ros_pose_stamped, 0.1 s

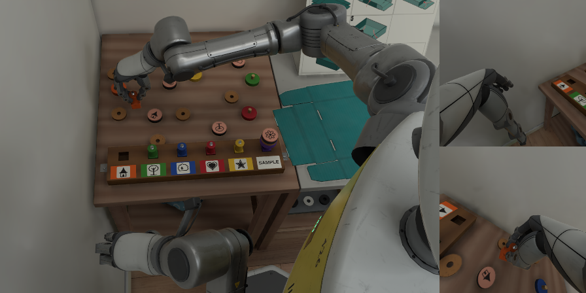R 664 -295 856, 1 -1 -100, 87 50 0, 7, tips 17 39 133, 26 63 135, 6 62 135, -11 45 61. L 410 46 926, 19 -29 -94, -86 -51 -2, 104, tips 9 10 133, 25 -112 135, 6 -113 135, -11 -113 131. Base. Camera 202 209 1718, 19 -48 -86, -88 -47 7
right_pose: {position: {x: 0.6642, y: -0.2945, z: 0.8559}, orientation: {x: 0.500, y: 0.866, z: -0.001, w: 0.004}}
right_gripper: {position: 0.0069}
right_thumb: {thumb_x: 0.0168, thumb_y: 0.0393, thumb_z: 0.1331}
right_index: {index_x: 0.0263, index_y: 0.0628, index_z: 0.1349}
right_middle: {middle_x: 0.0065, middle_y: 0.0620, middle_z: 0.1346}
right_ring: {ring_x: -0.0108, ring_y: 0.0448, ring_z: 0.0612}
left_pose: {position: {x: 0.4096, y: 0.0463, z: 0.9262}, orientation: {x: 0.855, y: -0.488, z: 0.158, w: 0.080}}
left_gripper: {position: 0.1037}
left_thumb: {thumb_x: 0.0088, thumb_y: 0.0099, thumb_z: 0.1331}
left_index: {index_x: 0.0249, index_y: -0.1124, index_z: 0.1349}
left_middle: {middle_x: 0.0065, middle_y: -0.1126, middle_z: 0.1353}
left_ring: {ring_x: -0.0114, ring_y: -0.1133, ring_z: 0.1313}
base: {forward: 0.0000, left: 0.0000, turn_left: 0.000}

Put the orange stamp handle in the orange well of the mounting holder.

right_pose: {position: {x: 0.6428, y: -0.2436, z: 0.8657}, orientation: {x: 0.499, y: 0.867, z: 0.000, w: 0.001}}
right_gripper: {position: 0.0000}
right_thumb: {thumb_x: 0.0168, thumb_y: 0.0564, thumb_z: 0.1270}
right_index: {index_x: 0.0237, index_y: 0.0529, index_z: 0.1313}
right_middle: {middle_x: 0.0062, middle_y: 0.0541, middle_z: 0.1312}
right_ring: {ring_x: -0.0108, ring_y: 0.0468, ring_z: 0.0602}
left_pose: {position: {x: 0.4098, y: 0.0462, z: 0.9261}, orientation: {x: 0.855, y: -0.488, z: 0.158, w: 0.080}}
